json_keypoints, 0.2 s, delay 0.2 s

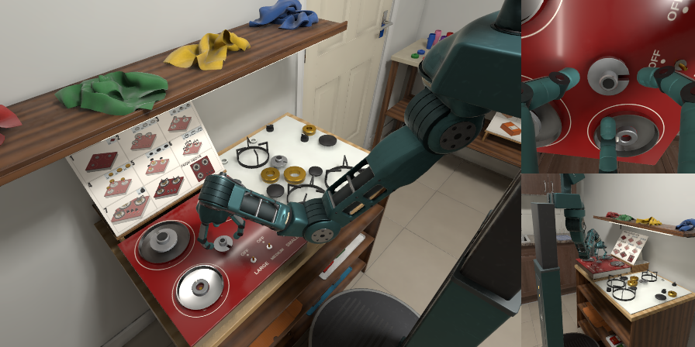R 438 313 133, 1 0 -100, -93 36 0, 68, tips 0 -42 153, 37 21 153, -37 21 153. Base. Camera -42 585 834, 55 -50 -67, -71 -70 -6
{"arm": {"points": [437.0, 312.9, 253.3, 478.6, 297.3, 133.5, 396.7, 329.0, 133.1], "thumb": [0.0, -41.8, 152.8], "index": [36.7, 21.2, 152.7], "middle": [-36.8, 21.3, 152.5]}, "base": [0.0, 0.0, 0.000]}

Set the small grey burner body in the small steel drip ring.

{"arm": {"points": [436.0, 313.6, 225.0, 478.0, 299.3, 105.1, 394.7, 327.8, 104.9], "thumb": [0.0, -41.1, 152.8], "index": [36.8, 20.8, 152.8], "middle": [-36.7, 21.4, 152.4]}, "base": [0.1, 0.0, 0.000]}
